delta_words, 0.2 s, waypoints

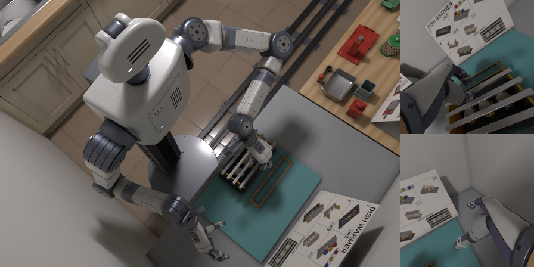R -23 1215 36, 71 70 5, 5 2 -100, 96, tips 15 -11 123, 23 104 125, 7 105 125, -10 40 66, -22 39 60. L 121 1287 332, 1 100 -7, -77 5 63, 21, tips 15 -29 124, 24 -65 126, 6 -65 126, -10 -39 64, -21 -39 59. Base. Camera 1421, -8 94 34, 100 9 0

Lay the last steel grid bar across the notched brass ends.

R right 0t500500500i500500500m500500500r500500500l500500500 L right 3 up 22 away 11 tipnear 2 ccw 1 tipleft 2 open 40t500522500i500479500m500481500r500500501l500500500 B500500500
